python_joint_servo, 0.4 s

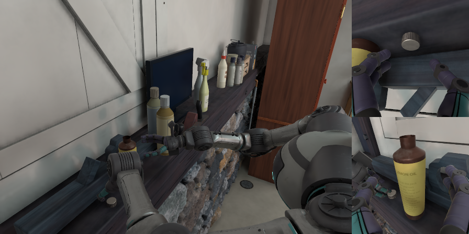R joints 48 24 128 97 -162 -25 123, 475 9 139, 77 64 -5, 64 -77 0, 76, tips 0 -44 96, 8 43 97, -8 43 97. L joints 68 30 119 74 58 70 105, 500 136 50, 49 -20 -85, 38 92 0, 44, tips 0 28 96, 8 -27 97, -8 -27 97. Torso joints 746. Camera 120 489 509, 43 -80 -42, -88 -47 1
right.servo_j([0.837, 0.412, 2.228, 1.686, -2.834, -0.439, 2.142])
right.gripper.move(0.076)
right.move_thumb(0.000, -0.044, 0.096)
right.move_index(0.008, 0.043, 0.097)
right.move_middle(-0.008, 0.043, 0.097)
left.servo_j([1.182, 0.524, 2.079, 1.298, 1.016, 1.219, 1.840])
left.gripper.move(0.044)
left.move_thumb(0.000, 0.028, 0.096)
left.move_index(0.008, -0.027, 0.097)
left.move_middle(-0.008, -0.027, 0.097)
torso.move(0.746)

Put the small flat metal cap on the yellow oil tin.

right.servo_j([0.945, 0.259, 2.177, 1.402, -2.801, -0.340, 2.098])
right.gripper.move(0.064)
right.move_thumb(0.000, -0.040, 0.096)
right.move_index(0.008, 0.040, 0.097)
right.move_middle(-0.008, 0.039, 0.097)
left.servo_j([1.150, 0.458, 2.052, 1.159, 0.997, 1.118, 1.788])
left.gripper.move(0.033)
left.move_thumb(0.000, 0.024, 0.096)
left.move_index(0.008, -0.023, 0.097)
left.move_middle(-0.008, -0.024, 0.097)
